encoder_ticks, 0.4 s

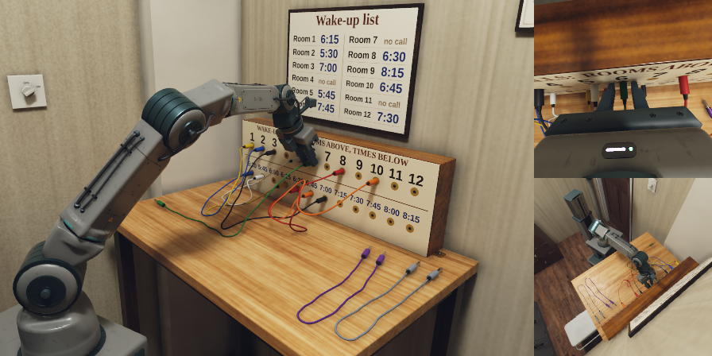R joints 45 36 45 68 -35 52 19, 723 -236 165, 53 -18 -82, -32 -95 0, 29. Torso joints 305. Camera -379 -719 497, 83 47 -31, 49 -87 2
2558,2462,2558,2819,1645,2641,2261,29,305

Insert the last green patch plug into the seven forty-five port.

2574,2437,2563,2850,1656,2631,2264,29,305
